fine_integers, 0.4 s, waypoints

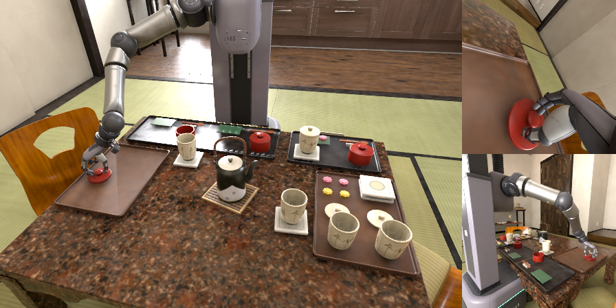R 450 -480 357, -1 0 -100, 35 -94 -1, 33, tips 12 16 105, 20 62 105, 5 62 106, -8 34 55. Base. Camera 1207 76 996, -81 -8 -58, -8 100 -3
44987,-47956,35665,-30884,-5514,88,3342,1237,1608,10490,2014,6223,10526,494,6197,10565,-826,3383,5508,0,0,0

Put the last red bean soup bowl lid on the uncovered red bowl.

44991,-47929,35645,-30878,-5512,92,1792,1243,2458,10494,2014,5441,10528,493,5297,10567,-840,3379,5430,9,-8,6
